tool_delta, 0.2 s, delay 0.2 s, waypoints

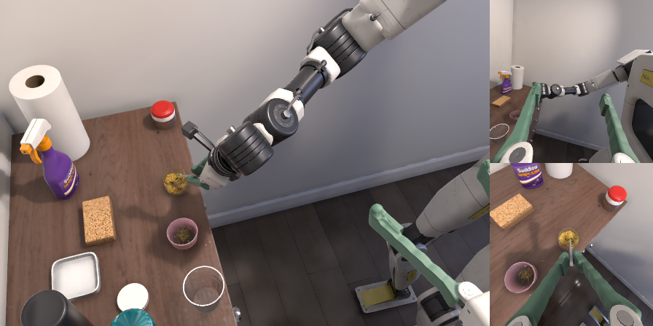R -111 819 571, -45 82 34, 37 -17 91, 7. L 213 422 265, -32 7 94, 93 -15 33, 124. Camera 905, 0 80 60, 100 0 0

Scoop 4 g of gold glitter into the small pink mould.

R492504504509511508493 L500500500500500500500
